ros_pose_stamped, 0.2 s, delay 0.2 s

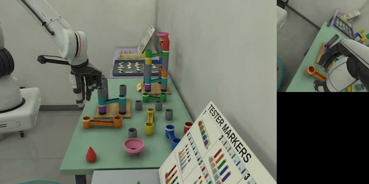R 382 -94 161, 0 2 -100, 30 95 2, 49, tips 21 31 176, 33 101 178, 9 102 178, -14 57 94, -30 55 85. Base. Camera 359 -988 556, 26 89 -38, 96 -28 0
pose: {position: {x: 0.3823, y: -0.0944, z: 0.1606}, orientation: {x: -0.151, y: -0.988, z: -0.012, w: 0.002}}
gripper: {position: 0.0492}
thumb: {thumb_x: 0.0213, thumb_y: 0.0312, thumb_z: 0.1765}
index: {index_x: 0.0333, index_y: 0.1014, index_z: 0.1783}
middle: {middle_x: 0.0092, middle_y: 0.1020, middle_z: 0.1776}
ring: {ring_x: -0.0141, ring_y: 0.0572, ring_z: 0.0939}
little: {little_x: -0.0300, little_y: 0.0553, little_z: 0.0845}
base: {forward: 0.0000, left: 0.0000, turn_left: 0.000}

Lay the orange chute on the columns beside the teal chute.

pose: {position: {x: 0.4429, y: -0.0719, z: 0.1086}, orientation: {x: -0.127, y: -0.992, z: -0.001, w: 0.001}}
thumb: {thumb_x: 0.0214, thumb_y: 0.0312, thumb_z: 0.1765}
ring: {ring_x: -0.0141, ring_y: 0.0572, ring_z: 0.0940}
little: {little_x: -0.0304, little_y: 0.0555, little_z: 0.0840}
base: {forward: -0.0001, left: 0.0003, turn_left: 0.000}
